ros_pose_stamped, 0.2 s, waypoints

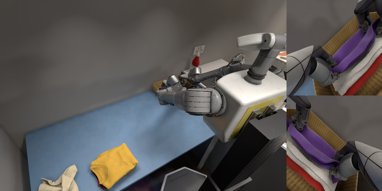R 771 -249 73, 0 0 -100, 95 32 0, 4, tips 17 43 133, 24 64 136, 6 63 135, -11 57 131. L 743 -64 74, 0 0 -100, -100 10 0, 7, tips 17 -42 133, 25 -65 135, 7 -65 135, -11 -62 132. Base. Camera -290 675 1081, 68 -33 -66, -39 -92 5
right_pose: {position: {x: 0.7707, y: -0.2489, z: 0.0733}, orientation: {x: -0.584, y: -0.812, z: 0.000, w: 0.001}}
right_gripper: {position: 0.0037}
right_thumb: {thumb_x: 0.0174, thumb_y: 0.0432, thumb_z: 0.1334}
right_index: {index_x: 0.0238, index_y: 0.0635, index_z: 0.1356}
right_middle: {middle_x: 0.0059, middle_y: 0.0627, middle_z: 0.1353}
right_ring: {ring_x: -0.0111, ring_y: 0.0574, ring_z: 0.1315}
left_pose: {position: {x: 0.7432, y: -0.0642, z: 0.0741}, orientation: {x: 0.672, y: -0.741, z: 0.000, w: 0.002}}
left_gripper: {position: 0.0069}
left_thumb: {thumb_x: 0.0173, thumb_y: -0.0421, thumb_z: 0.1327}
left_index: {index_x: 0.0249, index_y: -0.0649, index_z: 0.1349}
left_middle: {middle_x: 0.0066, middle_y: -0.0655, middle_z: 0.1348}
left_ring: {ring_x: -0.0114, ring_y: -0.0620, ring_z: 0.1319}
base: {forward: 0.0000, left: 0.0000, turn_left: 0.000}

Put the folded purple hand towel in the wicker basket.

right_pose: {position: {x: 0.7681, y: -0.2499, z: 0.0733}, orientation: {x: -0.583, y: -0.812, z: -0.001, w: 0.002}}
right_gripper: {position: 0.0000}
right_thumb: {thumb_x: 0.0163, thumb_y: 0.0417, thumb_z: 0.1336}
right_index: {index_x: 0.0248, index_y: 0.0613, index_z: 0.1347}
right_middle: {middle_x: 0.0061, middle_y: 0.0628, middle_z: 0.1342}
right_ring: {ring_x: -0.0110, ring_y: 0.0634, ring_z: 0.1315}
left_pose: {position: {x: 0.7419, y: -0.0649, z: 0.0745}, orientation: {x: 0.672, y: -0.741, z: -0.001, w: -0.001}}
left_gripper: {position: 0.0000}
left_thumb: {thumb_x: 0.0183, thumb_y: -0.0560, thumb_z: 0.1278}
left_index: {index_x: 0.0239, index_y: -0.0550, index_z: 0.1320}
left_middle: {middle_x: 0.0066, middle_y: -0.0605, middle_z: 0.1329}
left_ring: {ring_x: -0.0112, ring_y: -0.0605, ring_z: 0.1317}
